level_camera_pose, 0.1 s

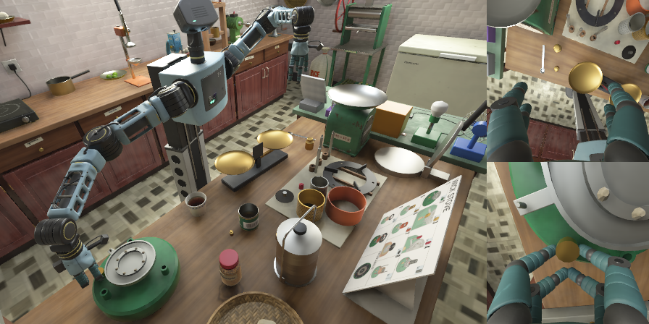R -501 736 411, 0 100 0, 67 0 -74, 25, tips 19 -21 130, 19 21 131, -19 5 126, -19 -5 126. L 219 396 1131, 0 100 0, -39 0 -92, 112, tips 19 66 131, 19 -66 131, -19 -66 131, -19 66 131. Base. Camera 815, -3 61 79, 100 5 0
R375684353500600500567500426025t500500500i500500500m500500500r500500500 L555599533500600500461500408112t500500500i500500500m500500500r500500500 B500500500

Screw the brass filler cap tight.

R374684354500600500535500406010t500531484i500455470m500471478r500529478
